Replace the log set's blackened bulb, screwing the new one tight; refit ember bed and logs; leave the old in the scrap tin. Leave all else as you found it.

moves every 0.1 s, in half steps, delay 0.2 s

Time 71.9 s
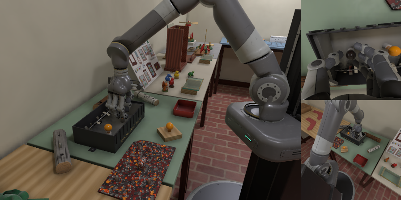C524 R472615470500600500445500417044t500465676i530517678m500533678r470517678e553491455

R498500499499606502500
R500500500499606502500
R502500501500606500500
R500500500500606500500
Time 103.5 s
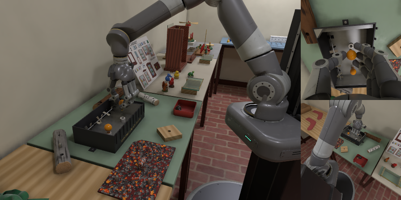C524 R472603470500600500589500455027t500475675i530516678m500526679r470517678e561490466

R502508501
R503520499
R503532499
R501536498
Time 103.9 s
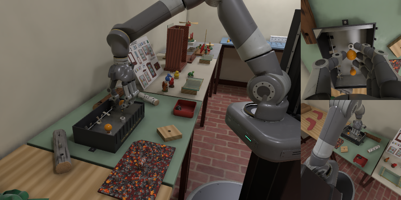C524 R472604470500600500589500454027t500475675i530516678m500526679r470517678e561490466

R501528498
R501518498
R500510500
R500508500
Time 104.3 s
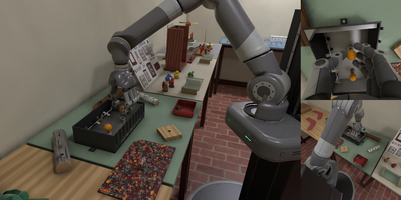C524 R473611469500600500589500454027t500475675i530516678m500526679r470517678e558492467

R499508502
R499508502
R497508501
R497508501
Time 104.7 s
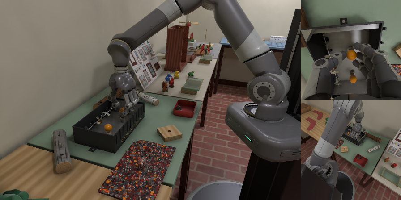C524 R473613469500600500589500454027t500475675i530516678m500526679r470517678e557493468

hold
R500502500
hold
hold
hold
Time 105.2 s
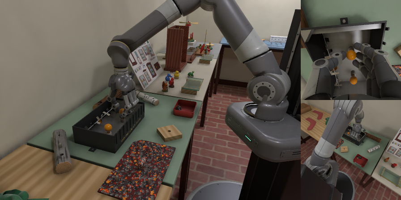C524 R472614470500600500589500454027t500475676i530516678m500525678r470517678e556493468

R500500500500516500500
R500500500500536500500
R500502500500562500500
R500502500500586500500
R500500500500600500500
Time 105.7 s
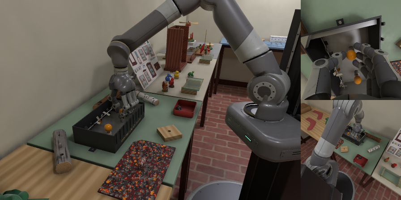C524 R472614470500600500578500438027t500475676i530516678m500525678r470517678e556493467

R500500500500604500500
R500502500500606500500
R500502500502606501500
R501500498502606501500
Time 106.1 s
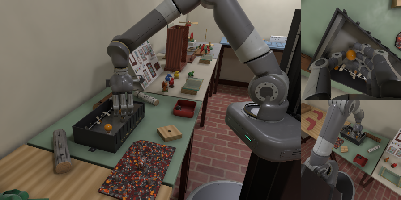C524 R472614470500600500513500401027t500475676i530516678m500525678r470517678e555492462

R500500500500606500500
R500500500499608502500
R500500500500608500500
R500500500500606500500
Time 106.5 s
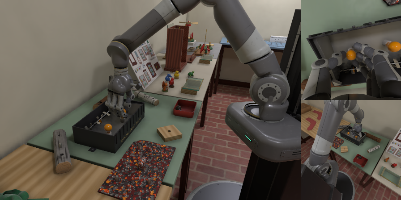C524 R472614470500600500436500423027t500475676i530516678m500525678r470517678e553491455

R498502499500606500500
R500500500500606500500
R500500500500606500500
R500500500502606501500
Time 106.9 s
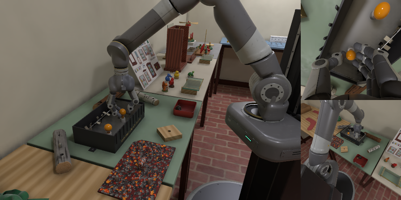C524 R472614470500600500400500494027t500474676i530516678m500525678r470517678e552490449

R500500500502608501500
R500500500500608500500
R499500502499606502500
R499500502500606500500
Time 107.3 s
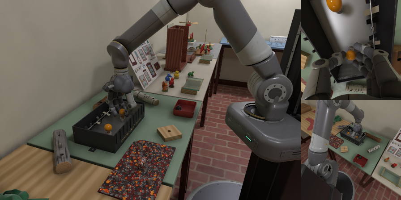C524 R472614469500600500428500570027t500474676i530516678m500525678r470517678e550490442

R500500500500606500500e492504476
R499500502502606501500
R501500503502606501500
R500500500500606500500
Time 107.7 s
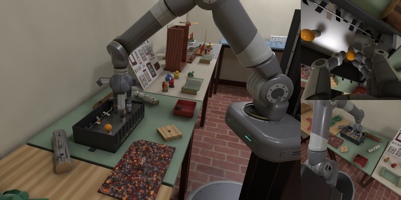C524 R472614469500600500502500600027t500474676i530516678m500525678r470517678e548491436

R500500500500606500500
R502500501502606501500
R502500501502606501500
R502500501500606500500
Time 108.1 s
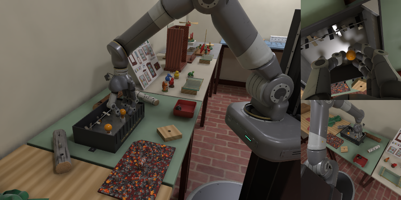C524 R472614469500600500575500567027t500474676i530516678m500525678r470517678e546493429

R502500501500608500500
R502500501500606500500
R502500501500606500500e488520464
R502500501500604500500
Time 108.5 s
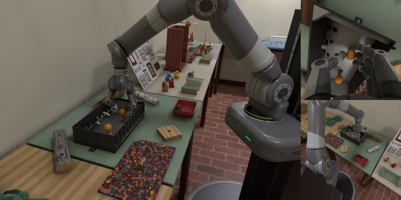C524 R472614469500600500600500490027t500474676i530516678m500524678r470517678e543497420

R502500501500596500500
R502500501500570500500e485528460
R502500501500544500500e486530463
R502500501500522500500
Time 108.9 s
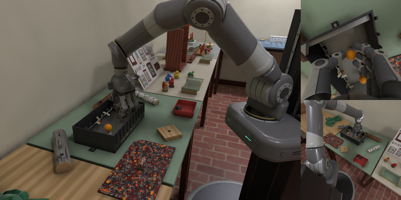C524 R472615470500600500566500425027t500474676i530516678m500524678r470517678e540502412

hold
hold
Rt500490500m500508500
Rt500483499m500510500
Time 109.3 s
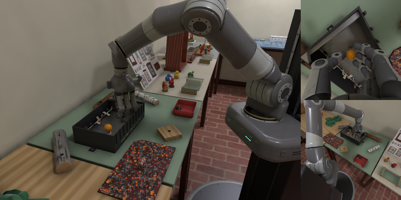C524 R472615470499600500554500416027t500474676i530516678m500525678r470517678e538506407

Rm500510500
Rt500491500
Rt500501501m500501500
Rt500505501m500498500
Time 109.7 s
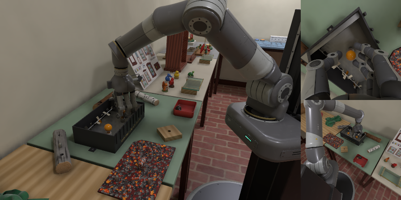C524 R472615470500600500555500416050t500460675i530516678m500534678r470517678e538506407

Rt500506501
Rt500504500
hold
hold
